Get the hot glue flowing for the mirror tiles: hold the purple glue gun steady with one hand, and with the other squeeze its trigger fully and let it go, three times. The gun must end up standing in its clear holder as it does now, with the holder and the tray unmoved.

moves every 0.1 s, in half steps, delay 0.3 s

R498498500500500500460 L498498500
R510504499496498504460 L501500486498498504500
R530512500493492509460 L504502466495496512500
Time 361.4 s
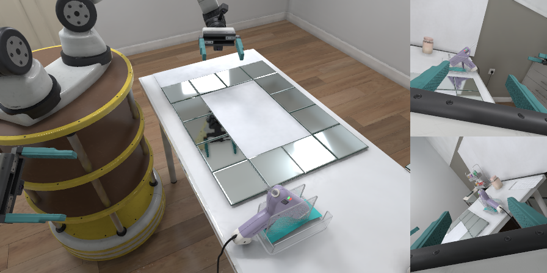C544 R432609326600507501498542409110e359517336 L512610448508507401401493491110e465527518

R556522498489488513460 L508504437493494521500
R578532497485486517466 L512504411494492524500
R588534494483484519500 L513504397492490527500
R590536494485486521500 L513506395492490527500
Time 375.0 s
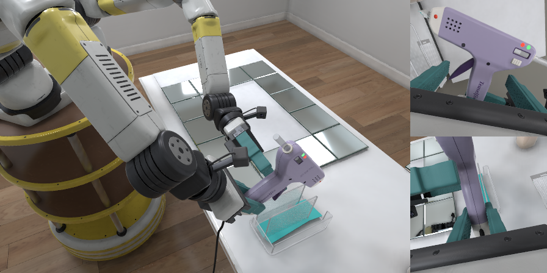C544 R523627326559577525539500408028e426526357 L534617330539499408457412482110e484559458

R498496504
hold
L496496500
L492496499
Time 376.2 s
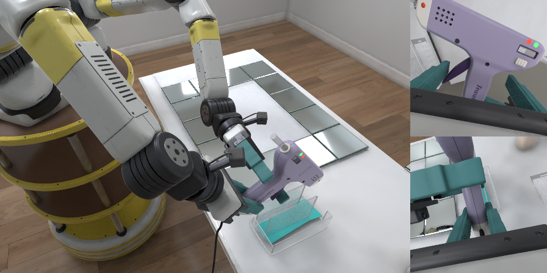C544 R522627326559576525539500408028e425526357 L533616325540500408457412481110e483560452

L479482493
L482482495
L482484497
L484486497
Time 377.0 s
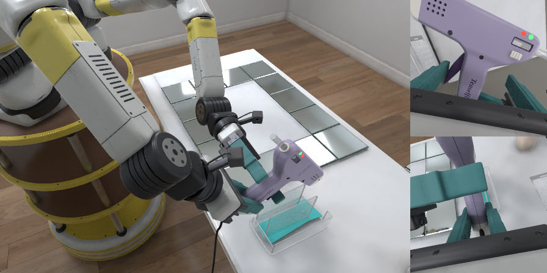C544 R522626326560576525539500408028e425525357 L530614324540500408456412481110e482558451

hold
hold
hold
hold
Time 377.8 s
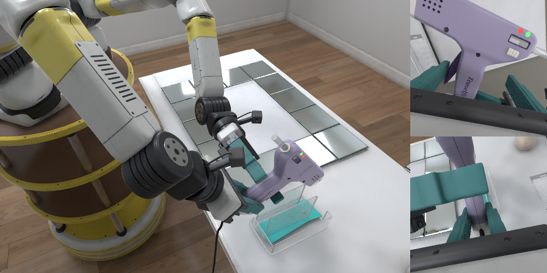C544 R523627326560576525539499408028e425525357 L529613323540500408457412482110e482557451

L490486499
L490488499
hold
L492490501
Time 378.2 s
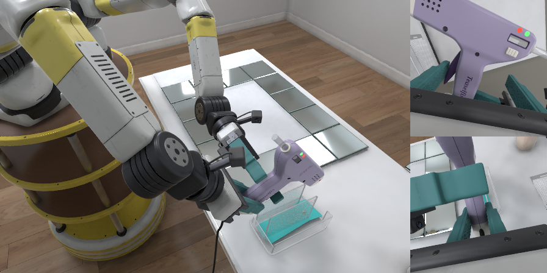C544 R523627326560576525539499408028e425526357 L529613323540500408457412482110e482557451

hold
hold
hold
hold
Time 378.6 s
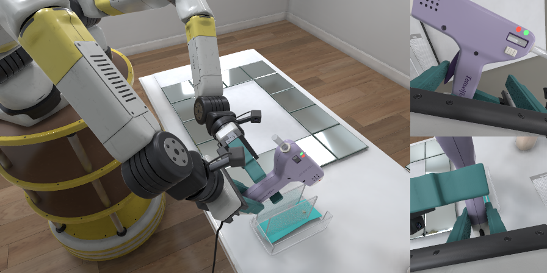C544 R523627326560576525539499408028e425525357 L528613323540500408457412482110e481557451

hold
hold
hold
hold
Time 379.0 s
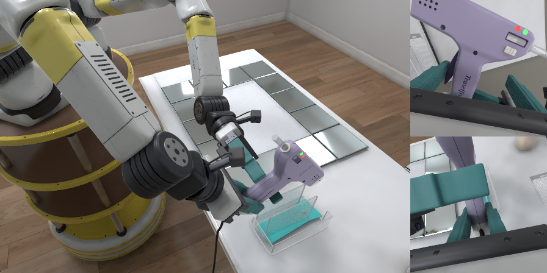C544 R523627326560576525539499408028e425525357 L528613323540500408457412482110e481557451

hold
L498496504
L504502506
L513508509
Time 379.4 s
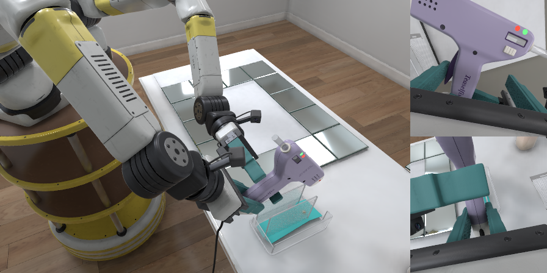C544 R523627326560576525539499408028e425526357 L528613323540500408457412482110e481557451

L519512513
R500500504500500500500 L525512514
L525510514
L513504509
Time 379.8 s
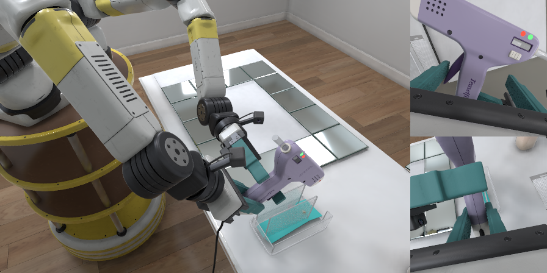C544 R523627326560576525539499408028e425526357 L531615324540499408457412482110e482558452

R500496502
L498498504
hold
L498498502
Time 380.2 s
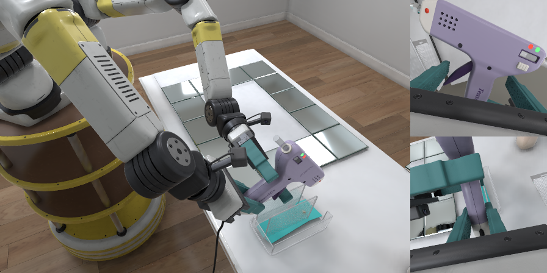C544 R523628326559577525539500408028e426526357 L535617326539499408457411482110e483562453

L492496501
L486494497500500498500
L484490495
L482488495
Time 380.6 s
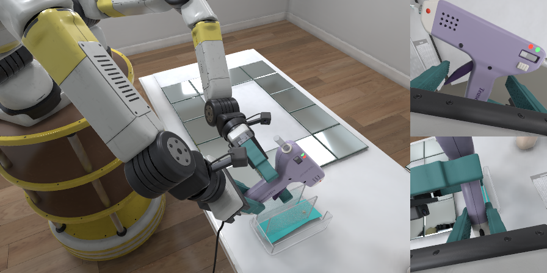C544 R523627326559577525539500408028e426526357 L535617326540500408457411482110e483562453

L480486495
L478484494
L477482492
R506502506 L477480492
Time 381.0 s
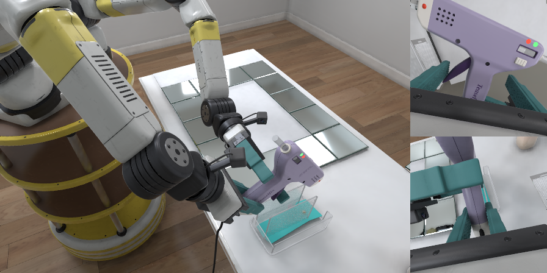C544 R522627326559576525539500408028e425526357 L533616325540500408456412481110e483560452

L478480494
L478478494
L479478493
L481480493
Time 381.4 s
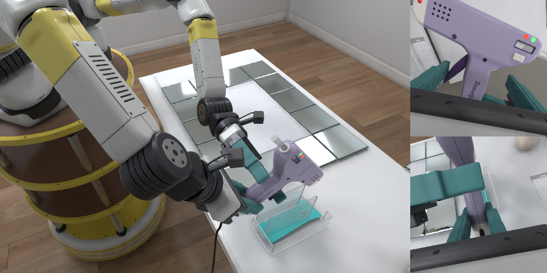C544 R522626326560576526540500408028e425525356 L531615324540500409456412481110e482559452

L484482495
hold
hold
hold
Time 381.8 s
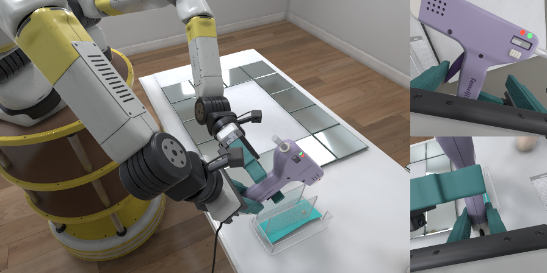C544 R522626326560576526539500408028e425525356 L529613324540500408456412481110e482557451

hold
hold
hold
hold
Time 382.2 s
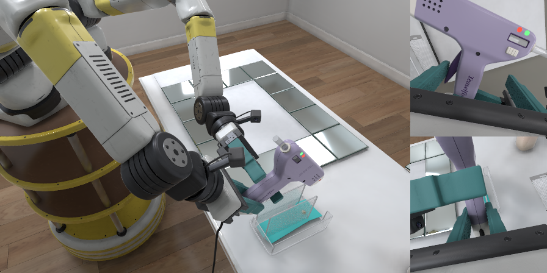C544 R522626326560576525539500408028e425526357 L529613323540500408456412481110e481557451

hold
hold
hold
hold
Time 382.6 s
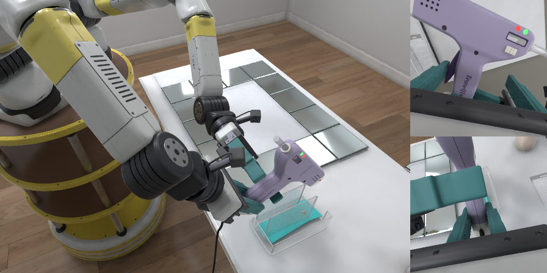C544 R523627326560576525539500408028e425526357 L528613323540500408456412481110e481557451

hold
hold
hold
hold
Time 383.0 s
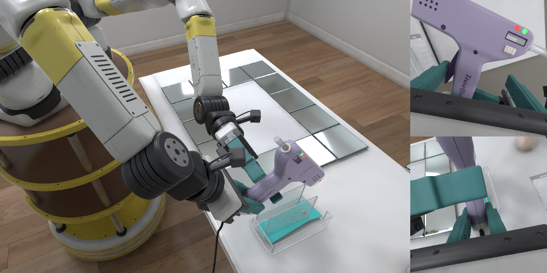C544 R523627326560576525539500408028e425526357 L528613323540500408456412481110e481557451

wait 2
L498496502
L504502506
L515508509
L521512513
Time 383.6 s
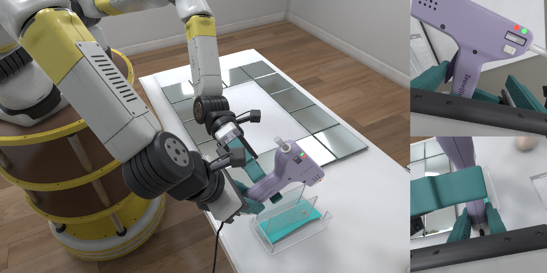C544 R523627326560576525539500408028e425526357 L528613323540500408456412481110e481557451

L525512514
L525510514
L515504509
L504500506
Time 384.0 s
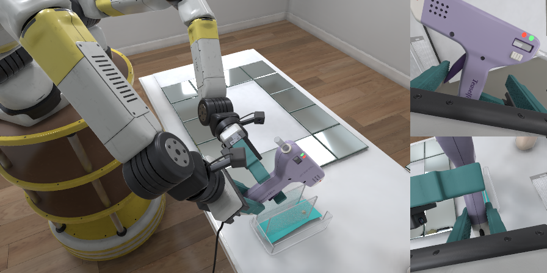C544 R523627326560576525539500408028e425526357 L531615325540499408456412482110e483560452

hold
hold
L492496501
L486492497
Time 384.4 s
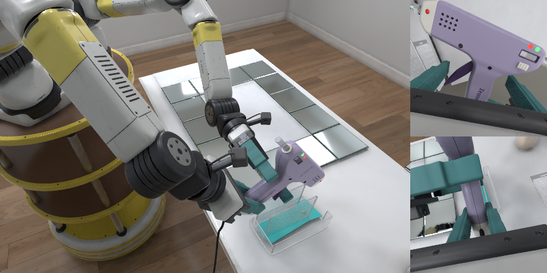C544 R523627326559577525539500408028e426526357 L535617326539499408456412482110e483562453

L484490495
L482488495
L479486493
L478484494
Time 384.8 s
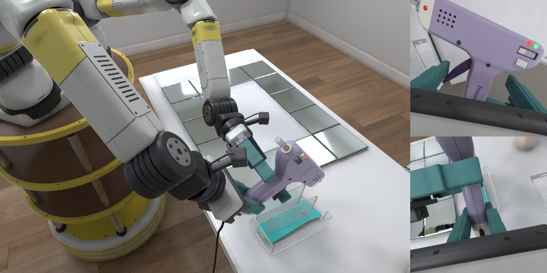C544 R523627326559577525539500408028e426526357 L534616326540499408456412482110e483561453

L478482494
L478480494
L478480494
L478478494
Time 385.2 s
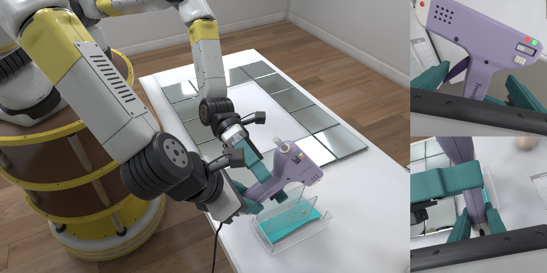C544 R522627326559576526540500408028e425526357 L532615325540500408456412481110e483559452

L478478494
L479480493
hold
hold
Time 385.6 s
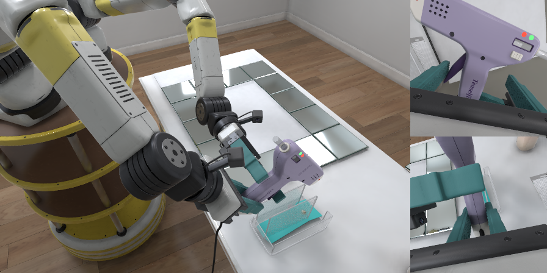C544 R522626326560576526540500408028e425525356 L530614324540500409456413481110e482558452

hold
hold
hold
hold
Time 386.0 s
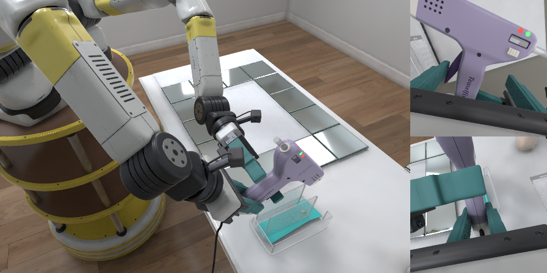C544 R522626326560576526539500408028e425525356 L529613324540500408456412481110e482557451

hold
hold
hold
L494490500498500500500
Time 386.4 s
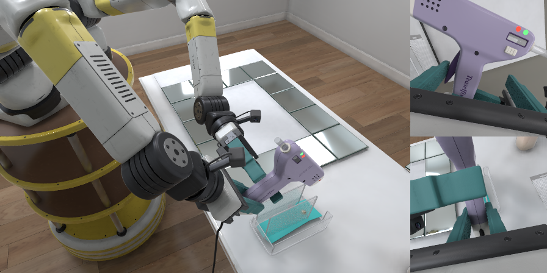C544 R523627326560576525539500408028e425526357 L528613323540500408456412481110e482557451

hold
hold
hold
hold
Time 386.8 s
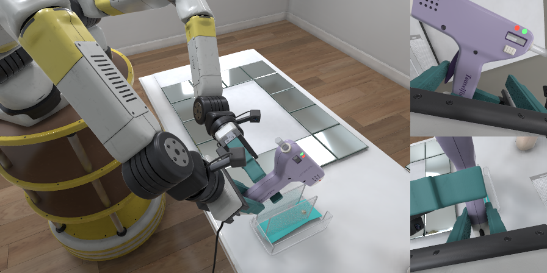C544 R523627326560576525539500408028e425526357 L528613323540499408456412481110e482557451

hold
hold
hold
L498496502
L504502506
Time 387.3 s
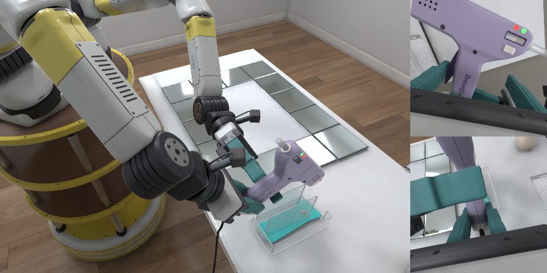C544 R523627326560576525539500408028e425526357 L528613323540499408456412482110e482557451

L515510509
L523514512
L525512514
L521508517
L506504530
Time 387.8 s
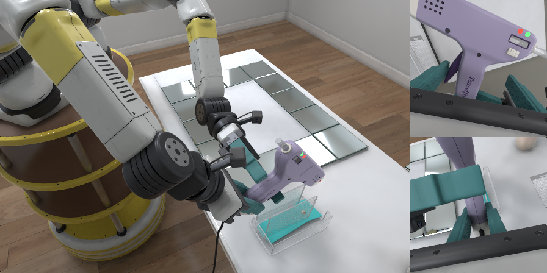C544 R523627326560576525539500408028e425526357 L530614324540499408456412482110e482559452

L489500547
L475498568
L466500585
L462500593
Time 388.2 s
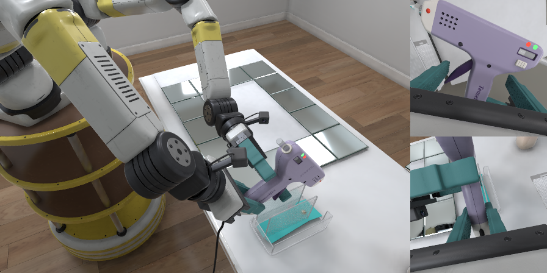C544 R523628326559577525539500408028e426526357 L534617328540499408456412482110e484561455

L462498591
L467498578
L474500564
L485500537
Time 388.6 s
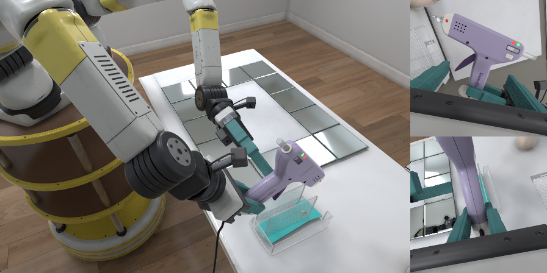C544 R523627326559577525539500408028e426526357 L527617345540499408456412482110e485554467

hold
hold
hold
hold
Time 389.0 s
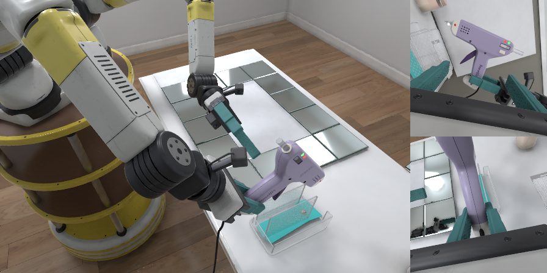C544 R523627326559577525539500408028e426526357 L522617359540499408456412482110e485550477

R498510502 L498498502
R498528500500498498500
R498556500
R498578502
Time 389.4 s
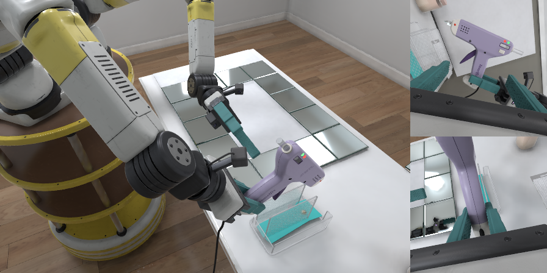C544 R523628326559577525539499408028e426526357 L522617359540499408456412482110e485550477

R498590502
R498588500
R498580502
R498568502
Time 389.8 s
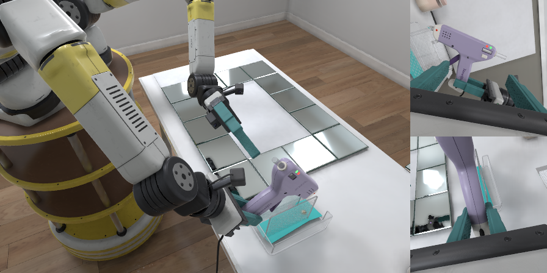C544 R523643326559577525540499408028e428533353 L522617359540499408456412482110e485550477

R498546502
R498524500
hold
R498498502
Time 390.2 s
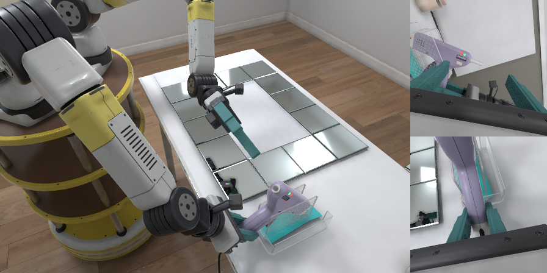C544 R523660326559577525540500408028e431545348 L522617359540499408456412482110e485550477

hold
hold
hold
R500498502500500502520
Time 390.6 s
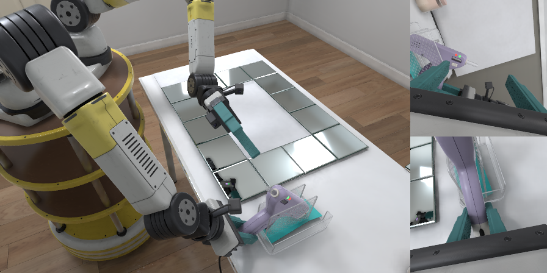C544 R523662326559576525540499408028e432548347 L522617359540499408456412482110e485550477

hold
R498498502 L498498502
hold
hold
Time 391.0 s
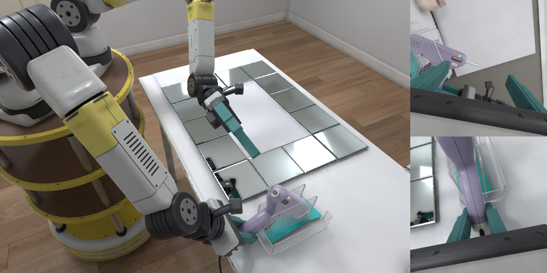C544 R523662326559577525540500408028e432548347 L522617359540499408456412482110e485550477

hold
hold
hold
hold
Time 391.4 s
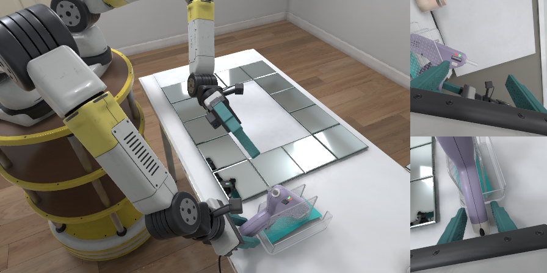C544 R523662326559577525540500408048e432548347 L522617359540499408456412482110e485550477

R479474493
R459448485
R448432479
R444428480e468444506
R442426478e466446508
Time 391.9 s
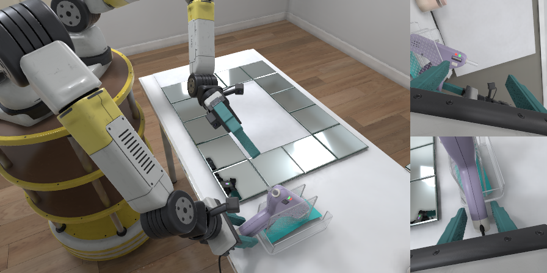C544 R520659325559577525540499408048e431546347 L522617359540499408456412482110e485550477

R444428480e464450506
R446432480e464454506
R451438481e468462508
R469462490e484480505
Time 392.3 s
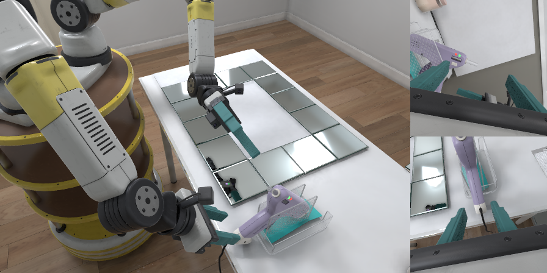C544 R508643320559577525539499408048e422532348 L522617359540499408456412482110e485550477

R490488499
R500498502
hold
hold
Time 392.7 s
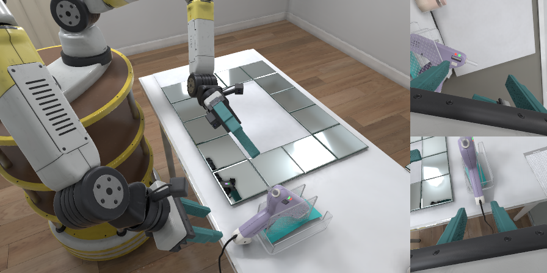C544 R500633317559577525539500408048e415523350 L522617359540499408456412482110e485550477

hold
hold
hold
hold
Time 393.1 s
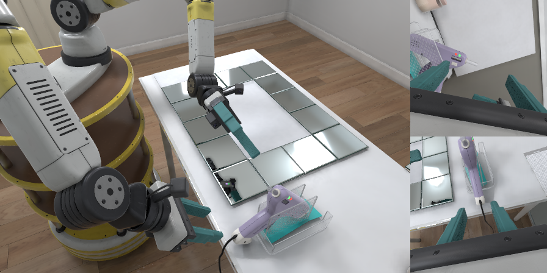C544 R500633316559577525540500408048e415523350 L522617359540499408456412482110e485550477

R498498502
hold
hold
hold
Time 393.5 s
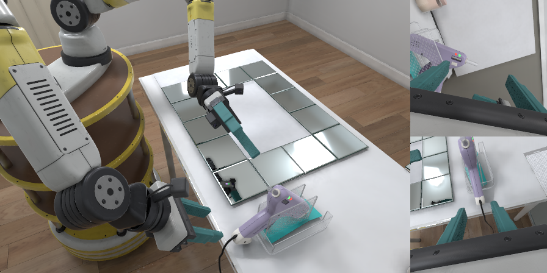C544 R500633316559577525540500408048e415523350 L522617359540499408456412482110e485550477

done
